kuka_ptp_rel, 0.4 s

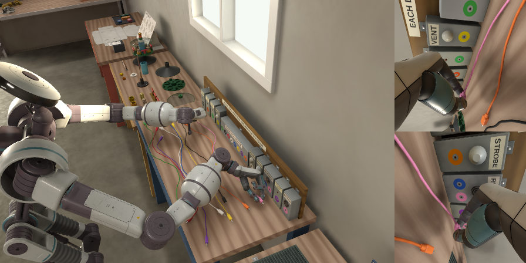R joints 82 34 -63 81 1 -85 21, 910 -348 56, 4 -78 -62, 100 3 3, 0, tips 21 44 153, 24 73 155, 9 55 80. L joints 77 34 -56 88 -3 -98 22, 850 356 70, -7 77 -63, -99 -12 -3, 0, tips 21 -45 153, 24 -73 156, 9 -55 80. Torso joints 462. Base. Camera 375 -1187 1194, 24 76 -61, 93 -35 -7

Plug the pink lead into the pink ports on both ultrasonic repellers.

R: PTP_REL {A1 -0.54, A2 6.30, A3 0.21, A4 6.82, A5 4.26, A6 9.34, A7 -6.36}
R: SET_thumb({thumb_x 1.4, thumb_y 3.5, thumb_z -1.2})
R: SET_index({index_x 0.8, index_y -2.1, index_z -1.0})
R: SET_middle({middle_x 0.0, middle_y 1.0, middle_z -0.8})
L: PTP_REL {A1 0.71, A2 -2.78, A3 -3.41, A4 4.99, A5 0.54, A6 3.84, A7 -3.32}
L: SET_thumb({thumb_x 0.2, thumb_y -1.9, thumb_z -0.9})
L: SET_index({index_x -0.1, index_y 1.3, index_z -0.9})
